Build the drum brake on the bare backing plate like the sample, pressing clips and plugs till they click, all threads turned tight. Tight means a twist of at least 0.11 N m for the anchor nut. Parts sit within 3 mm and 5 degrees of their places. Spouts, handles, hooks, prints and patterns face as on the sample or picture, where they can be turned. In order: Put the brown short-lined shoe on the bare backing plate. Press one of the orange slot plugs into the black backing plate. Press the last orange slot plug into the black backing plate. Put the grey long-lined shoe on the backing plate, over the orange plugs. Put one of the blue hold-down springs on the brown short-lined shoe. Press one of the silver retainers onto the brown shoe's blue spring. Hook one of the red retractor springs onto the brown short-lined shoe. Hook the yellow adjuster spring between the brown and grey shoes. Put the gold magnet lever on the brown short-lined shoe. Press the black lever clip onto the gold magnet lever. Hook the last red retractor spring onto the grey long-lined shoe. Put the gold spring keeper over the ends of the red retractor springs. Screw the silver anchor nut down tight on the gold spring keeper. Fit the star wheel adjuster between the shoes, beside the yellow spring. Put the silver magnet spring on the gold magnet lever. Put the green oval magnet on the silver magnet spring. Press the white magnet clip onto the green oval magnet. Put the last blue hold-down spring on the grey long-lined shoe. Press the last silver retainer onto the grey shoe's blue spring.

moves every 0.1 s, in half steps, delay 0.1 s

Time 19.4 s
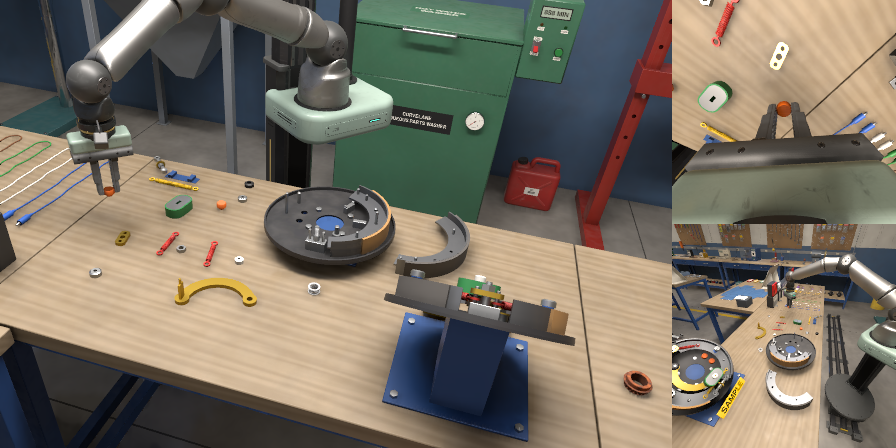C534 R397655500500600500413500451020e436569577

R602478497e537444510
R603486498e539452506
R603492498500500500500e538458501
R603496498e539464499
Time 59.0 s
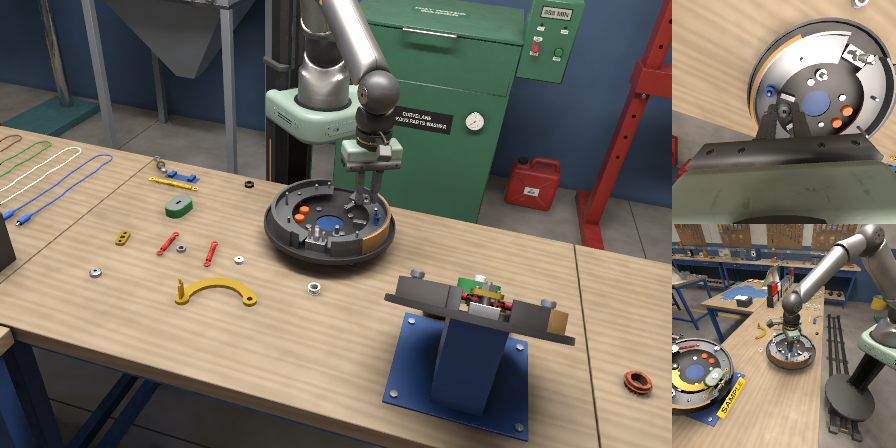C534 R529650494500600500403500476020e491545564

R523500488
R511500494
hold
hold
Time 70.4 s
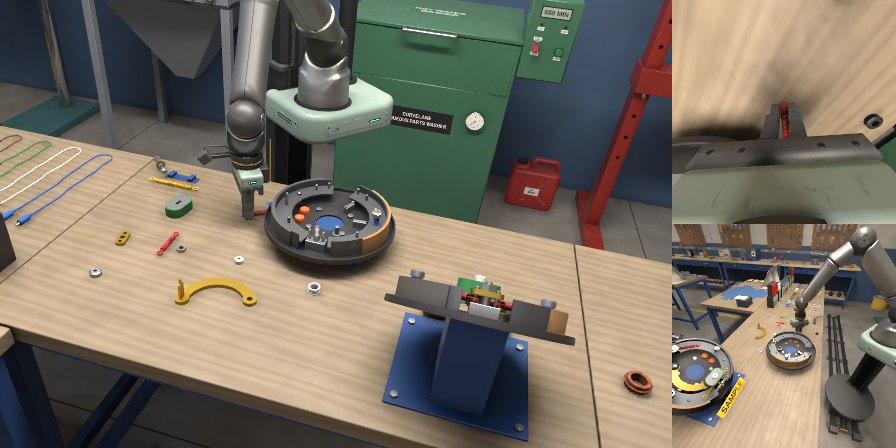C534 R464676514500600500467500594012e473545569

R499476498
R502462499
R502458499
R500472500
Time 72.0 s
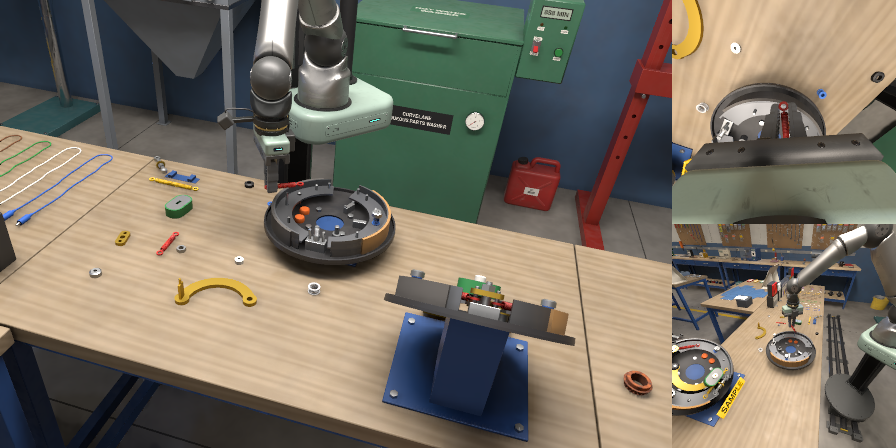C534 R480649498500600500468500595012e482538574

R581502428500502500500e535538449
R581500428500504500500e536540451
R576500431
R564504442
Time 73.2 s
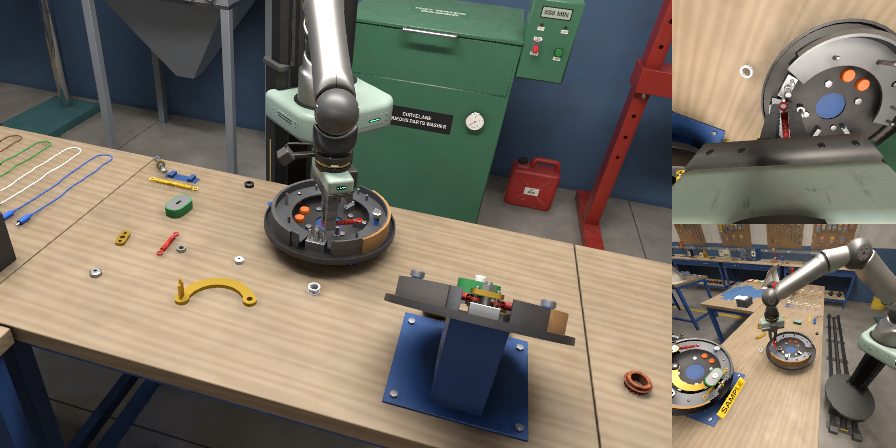C534 R508652474500600500471500596012e497555555

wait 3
R498506501500498500500
R497514500
R499518498500498500500
R500516500
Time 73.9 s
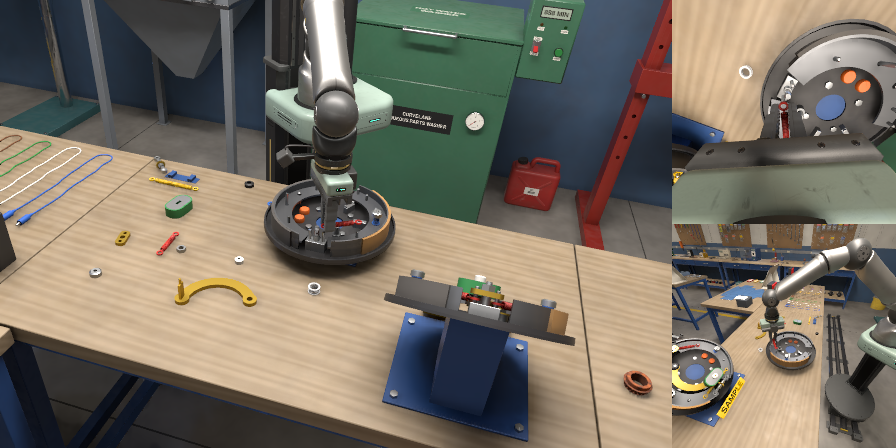C534 R508654474500600501470499595012e497555554

R501514502
R500514500
R500520500
R500532500
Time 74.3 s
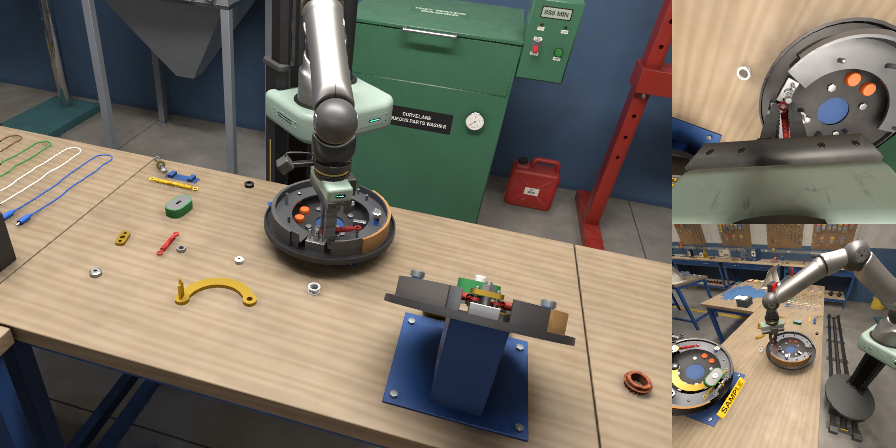C534 R508656474500600500470500595012e497556553

R500536500
R500540500
R500542500
R498538501
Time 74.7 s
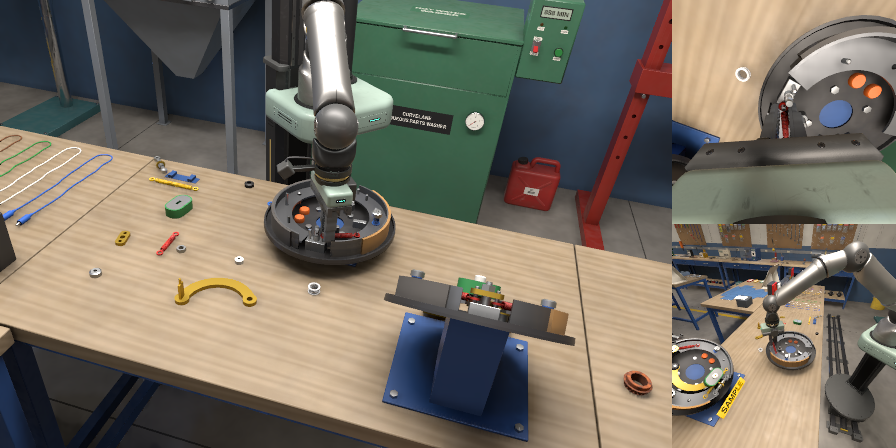C534 R508659474499600500470500595012e497558552

R498532501
R498530501
hold
R498528501
R498520501
R498512501
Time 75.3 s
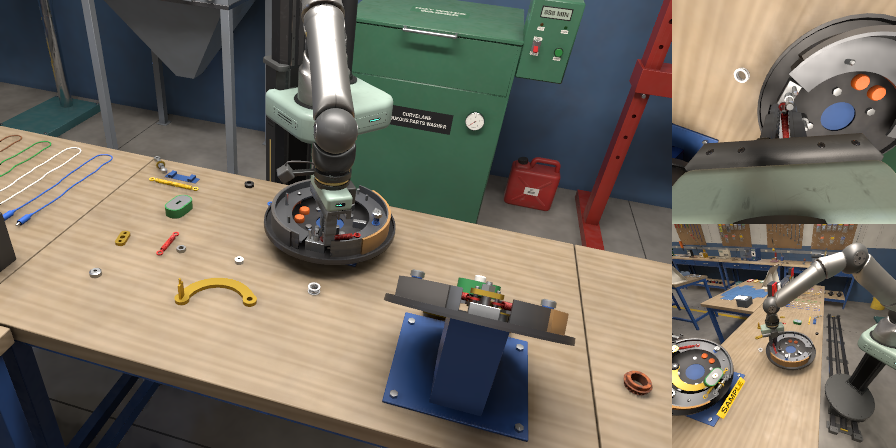C534 R508661473499600500470500595012e497559552

R498506501
R498500501
hold
hold
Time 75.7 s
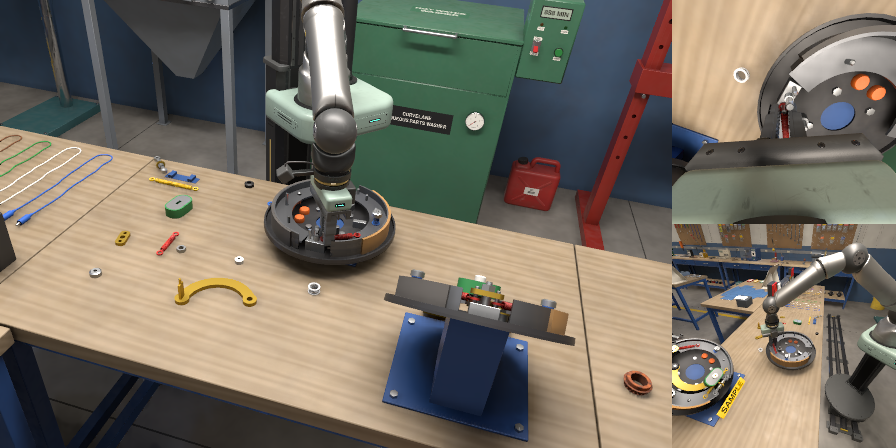C534 R508661474500600500470500595012e497558552

R498500501500500500510
R498500501500500500505
hold
hold
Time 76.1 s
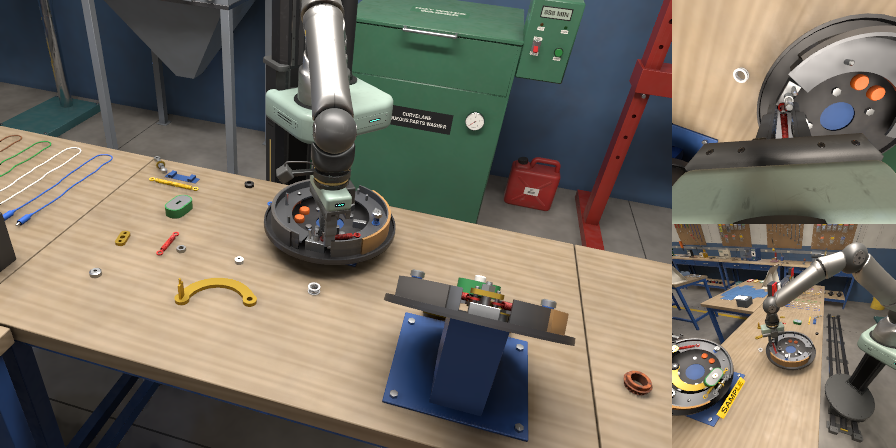C534 R508661474500600500470500595017e497558552

hold
hold
R500486500
R500472500
R500466500
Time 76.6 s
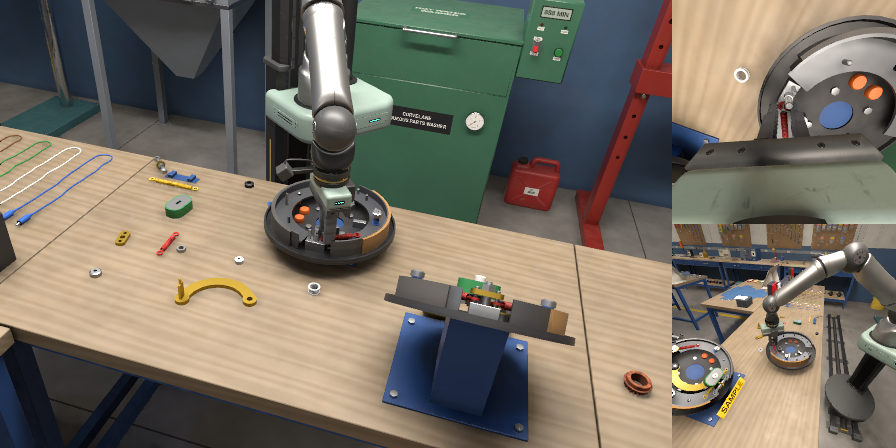C534 R508659474500600500470500595017e497558552

R502468499e493490508
R500476500
R500484500
hold
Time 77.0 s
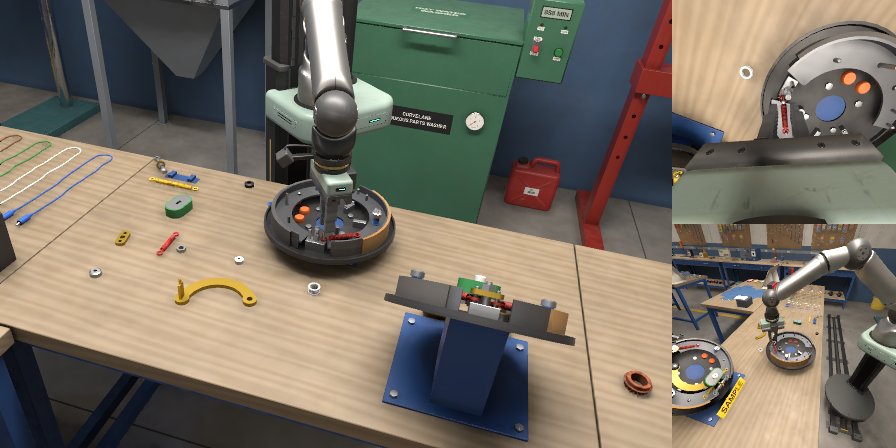C534 R507652474500600500470500595017e496555554

hold
hold
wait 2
R510508503503500500500
R519518506506502501500
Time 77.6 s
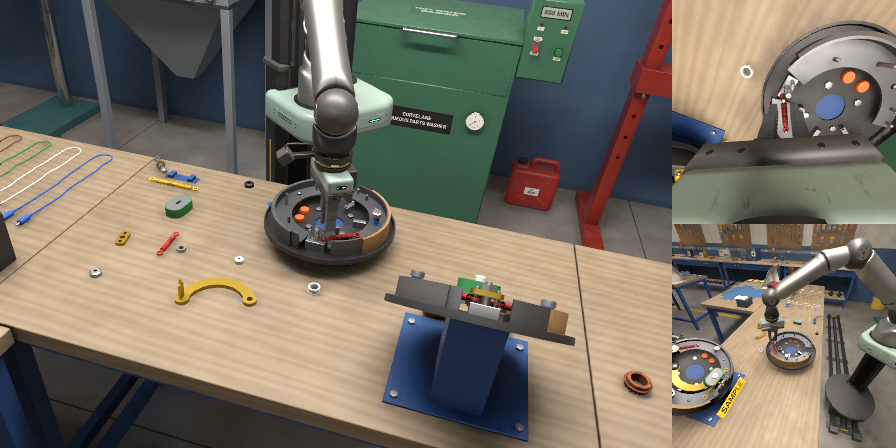C534 R508652474500600500470500595017e496555555

R525530507507502502500
R522534506
R514528505503500500500
R504518502
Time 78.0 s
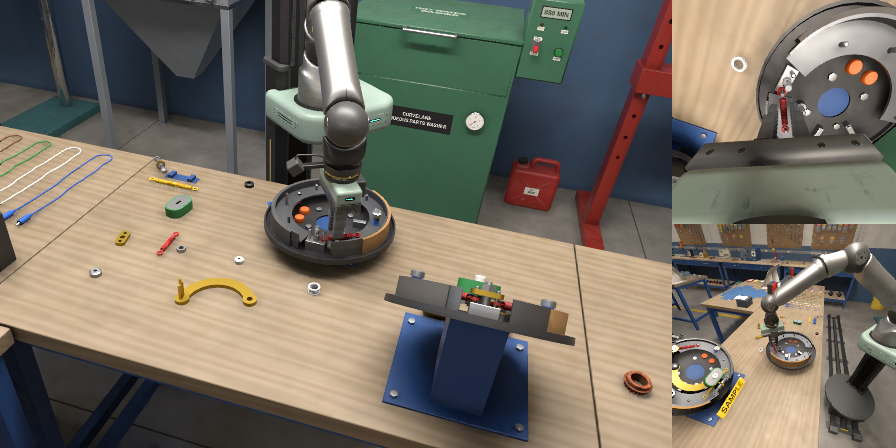C534 R512658475499600504470496595017e499558552

hold
hold
R500500500
hold
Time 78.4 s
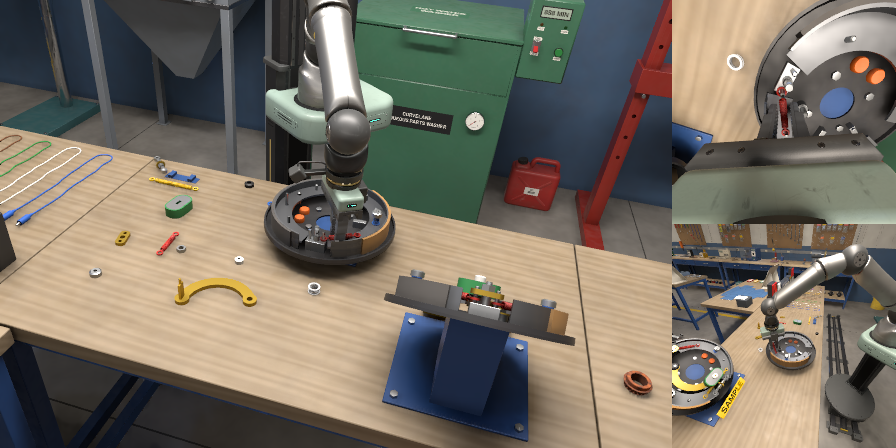C534 R513660475499600505470495595017e500559551

hold
hold
R500500500500500500490
hold
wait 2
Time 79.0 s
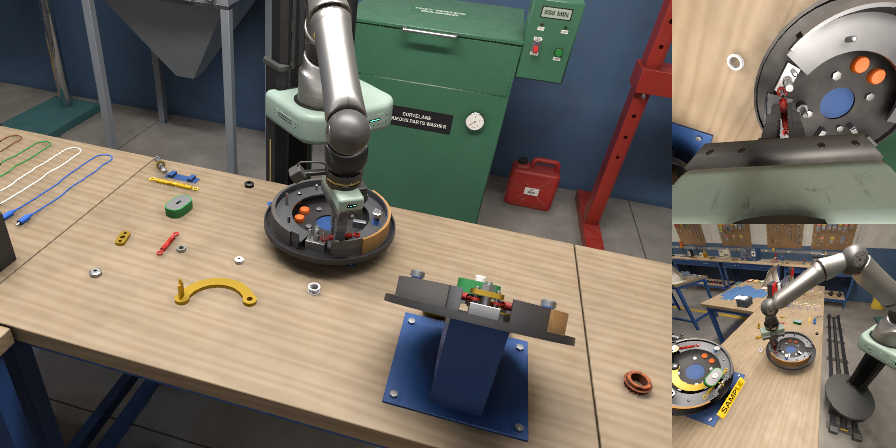C534 R513660475499600505470495595010e500559551

hold
R500500500500502500497
R500500500500502500497
R500500500500500500497
R500500500500500500497
R500500500497500500497
R500500500492500499497
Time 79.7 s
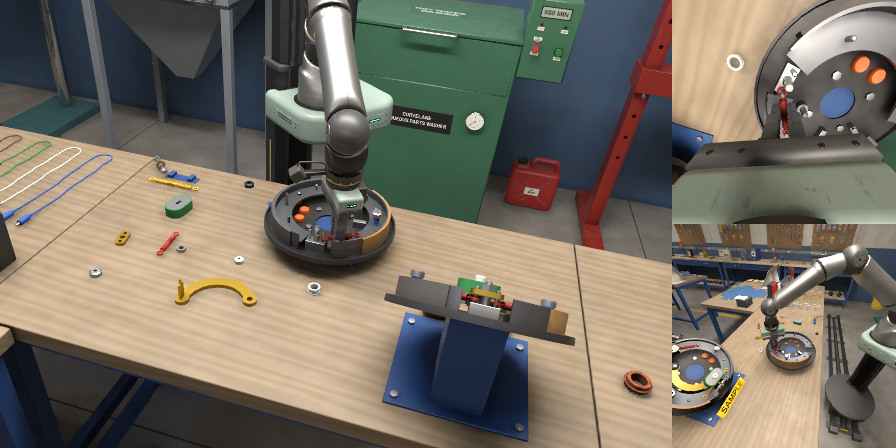C534 R513660475499600505471495596010e500559551

R501500502489500498497
R501500502489500496497
R501500502492500496497
R501500502497500500497
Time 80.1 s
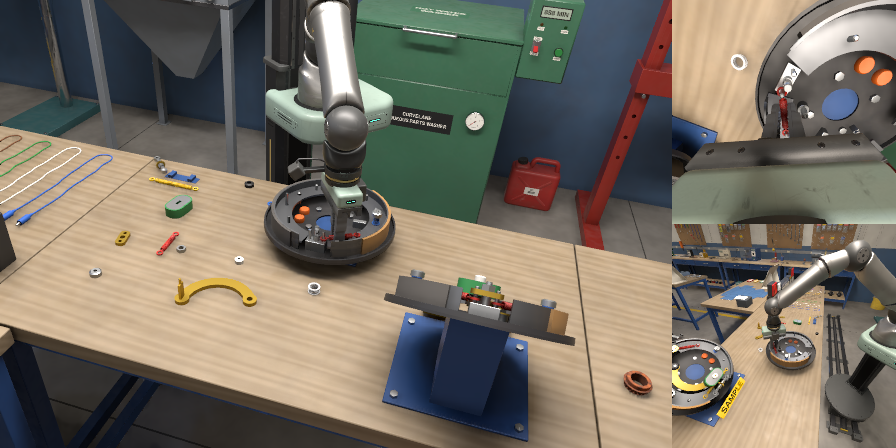C534 R513660475501600497471503596010e498556554

R501500502500500500497
R501500502500500500500
hold
hold
